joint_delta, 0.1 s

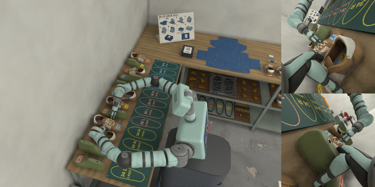R joints 92 48 -72 68 -83 67 96, 653 -103 17, 19 1 -98, -2 100 0, 81, tips 12 -8 104, 18 84 106, 4 86 106. L joints 97 49 -83 64 -71 62 95, 667 113 20, 19 0 -98, -3 100 -1, 81, tips 13 10 103, 18 -89 104, 3 -90 105. Torso joints 145. Base. Camera 161 871 1348, 19 -67 -72, -96 -29 1

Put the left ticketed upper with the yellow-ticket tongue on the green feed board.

R495497499499499495500500t500500501i500502500m500500500 L494498500500500494500500i500500500m500500500 B500500500
